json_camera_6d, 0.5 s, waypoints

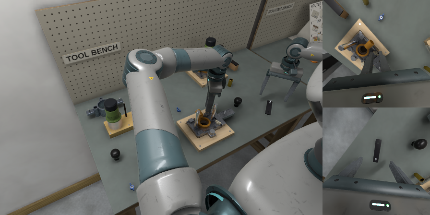R 560 -62 1042, 0 70 71, -90 -31 30, 104. L 215 -4 954, -1 70 71, 9 -71 70, 22. Base. Camera 761, 0 -70 -71
{"right": {"position": [0.560, -0.062, 1.042], "rotation": [-0.432, 0.641, -0.635, -0.902, -0.306, 0.305], "gripper": 0.104}, "left": {"position": [0.215, -0.004, 0.954], "rotation": [-0.996, -0.072, 0.061, 0.094, -0.707, 0.701], "gripper": 0.022}, "base": [0.000, 0.000, 0.000]}

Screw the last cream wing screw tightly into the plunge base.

{"right": {"position": [0.560, -0.062, 1.042], "rotation": [-0.432, 0.641, -0.635, -0.902, -0.306, 0.305], "gripper": 0.104}, "left": {"position": [0.216, 0.004, 0.958], "rotation": [-0.951, 0.215, -0.223, -0.310, -0.675, 0.670], "gripper": 0.022}, "base": [0.000, 0.000, 0.000]}
